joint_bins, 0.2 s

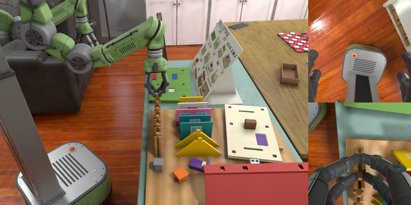R joints 44 -12 51 78 104 156 106, 335 -495 123, -9 -10 -99, 75 -66 0, 0, tips 18 -5 146, 18 6 146, -18 12 147, -18 -12 147. L joints -13 -40 80 70 124 142 -123, 400 124 127, 0 0 -100, 17 -98 0, 126, tips 18 74 147, 18 -74 147, -18 -74 147, -18 74 147. Torso joints 706. Base. Camera -278 -1128 679, 56 60 -57, 71 -71 -4

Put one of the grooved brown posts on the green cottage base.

128 125 137 124 123 134 123 0 128 124 130 128 134 131 128 134 131 128 122 131 128 128 128 128 128 128 128 255 128 128 128 128 128 128 128 128 128 128 128 128 128 128 128 128
